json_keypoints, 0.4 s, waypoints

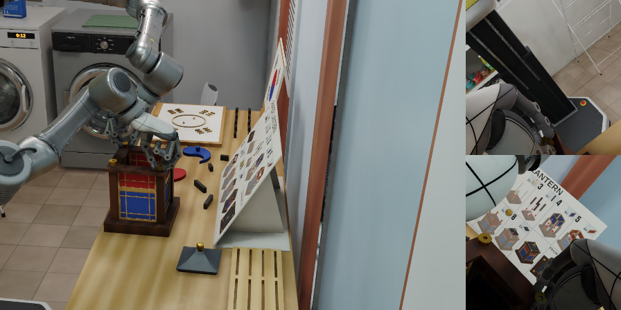R 581 -58 195, 1 0 -100, 98 21 1, 9, tips 16 38 134, 26 63 135, 7 63 135, -11 47 60. L 465 64 195, 0 -1 -100, 100 0 0, 8, tips 17 -39 133, 25 -64 135, 5 -63 134, -11 -44 65. Base. Camera 848 -1397 842, -6 91 -41, 100 9 4
{"right": {"points": [580.4, -58.1, 314.7, 566.8, -61.4, 194.6, 595.4, -55.3, 194.8], "thumb": [16.5, 37.7, 133.7], "index": [25.6, 63.3, 135.1], "middle": [6.5, 62.8, 134.7], "ring": [-10.7, 47.1, 60.0]}, "left": {"points": [465.8, 64.3, 314.7, 479.3, 63.7, 194.6, 451.5, 63.6, 194.7], "thumb": [16.8, -39.4, 133.0], "index": [25.2, -63.5, 134.6], "middle": [5.1, -63.3, 134.0], "ring": [-11.0, -43.7, 64.7]}, "base": [0.0, 0.0, 0.000]}

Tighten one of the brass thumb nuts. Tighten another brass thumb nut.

{"right": {"points": [580.5, -59.4, 315.1, 566.0, -62.8, 195.0, 596.1, -56.3, 195.1], "thumb": [16.5, 36.7, 133.6], "index": [25.1, 64.5, 135.0], "middle": [6.6, 63.8, 134.7], "ring": [-10.7, 46.4, 60.3]}, "left": {"points": [464.1, 63.2, 315.2, 478.2, 63.3, 195.2, 450.1, 63.2, 195.2], "thumb": [16.7, -39.9, 133.0], "index": [25.3, -64.5, 134.4], "middle": [5.0, -63.5, 134.1], "ring": [-11.0, -43.4, 65.0]}, "base": [-0.2, -0.1, 0.000]}
